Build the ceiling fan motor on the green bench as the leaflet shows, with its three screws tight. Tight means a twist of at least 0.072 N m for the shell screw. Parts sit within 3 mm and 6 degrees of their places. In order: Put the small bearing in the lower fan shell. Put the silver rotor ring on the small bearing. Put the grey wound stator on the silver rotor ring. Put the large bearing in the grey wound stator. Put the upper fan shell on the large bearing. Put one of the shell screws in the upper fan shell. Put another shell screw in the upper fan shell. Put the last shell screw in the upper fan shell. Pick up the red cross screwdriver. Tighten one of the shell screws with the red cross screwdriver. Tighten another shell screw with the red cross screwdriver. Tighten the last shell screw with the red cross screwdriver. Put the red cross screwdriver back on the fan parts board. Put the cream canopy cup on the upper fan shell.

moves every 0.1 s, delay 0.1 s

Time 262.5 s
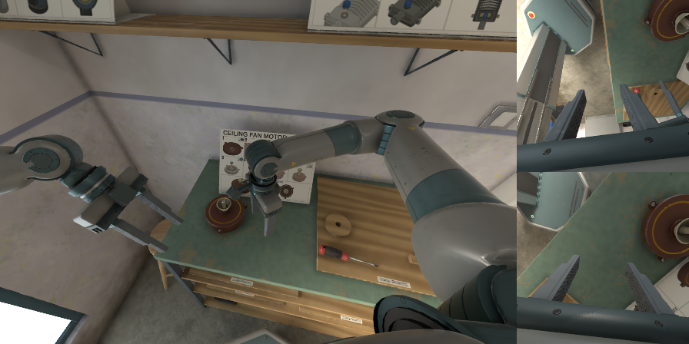C545 R501643333500600500458500591080e583572352 L447613306555582488521500598060e342556262

hold
hold
hold
hold
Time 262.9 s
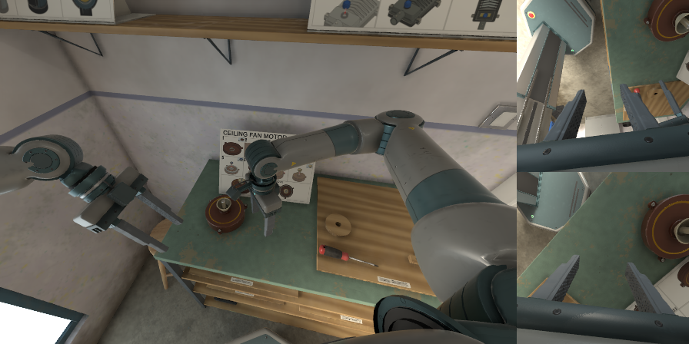C545 R501643334500600500458500591080e583572352 L447613306555582488521500598060e342556262

done
